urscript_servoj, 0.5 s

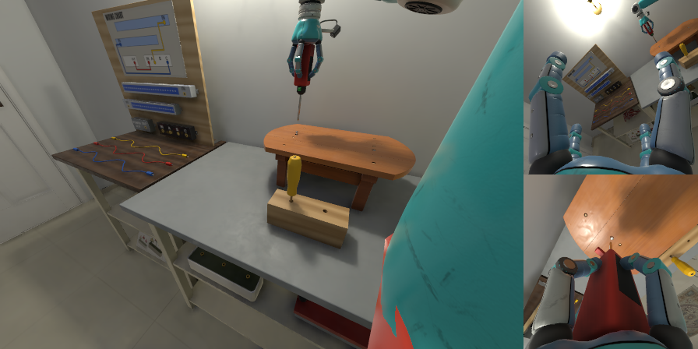R joints 59 81 -40 59 85 -105 -107, 455 -627 350, -1 1 -100, -14 99 1, 35, tips 0 -24 123, 24 0 122, 0 25 122, -25 0 122. L joints 38 55 22 94 -58 83 -119, 450 348 578, 34 -94 -7, -94 -34 5, 126, tips 0 73 123, 73 0 123, 0 -73 123, -73 0 123. Torso joints 549. Base. Head -49 31. Camera 136 -68 366, 56 -64 -52, -75 -66 0
servoj([1.0253, 1.4088, -0.6917, 1.0326, 1.4799, -1.8266, -1.8601]) # right
rq_move(183) # right
set_thumb([0.000, -0.024, 0.123]) # right
set_index([0.024, 0.000, 0.122]) # right
set_middle([0.000, 0.025, 0.122]) # right
set_ring([-0.025, 0.000, 0.122]) # right
servoj([0.6564, 0.9667, 0.3841, 1.6446, -1.0111, 1.4403, -2.0850]) # left
rq_move(0) # left
set_thumb([0.000, 0.073, 0.123]) # left
set_index([0.073, 0.000, 0.123]) # left
set_middle([0.000, -0.073, 0.123]) # left
set_ring([-0.073, 0.000, 0.123]) # left
set_torso([0.549])
set_base([0.000, 0.000, 0.0000])
set_head([-0.8491, 0.5496])

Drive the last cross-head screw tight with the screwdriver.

servoj([1.0341, 1.4002, -0.6954, 1.0268, 1.4704, -1.8230, -1.8606]) # right
rq_move(214) # right
set_thumb([0.000, -0.001, 0.110]) # right
set_index([-0.008, 0.003, 0.103]) # right
set_middle([-0.001, -0.008, 0.103]) # right
set_ring([0.008, 0.003, 0.102]) # right
servoj([0.6558, 0.9664, 0.3850, 1.6442, -1.0101, 1.4415, -2.0857]) # left
set_base([0.000, 0.000, 0.0006])
